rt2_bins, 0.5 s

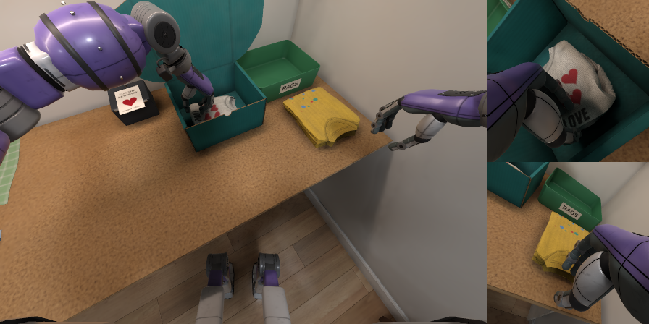R 387 -317 154, 0 0 -100, 94 33 1, 34, tips 15 23 124, 21 71 125, 4 72 125, -13 72 122. L 560 152 66, -6 39 -92, -35 85 39, 28, tips 15 -25 124, 21 -68 125, 4 -69 126, -13 -69 121. Base. Head 0 62. Camera 170 0 444, 47 0 -88, 0 -100 0

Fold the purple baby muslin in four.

0 128 128 128 128 128 128 165 128 128 128 128 128 128 128 128 128 128 128 128 125 129 168 109 124 137 180 128 128 128 128 128 128 128 128 128 128 128 128 128 128 128 128 128
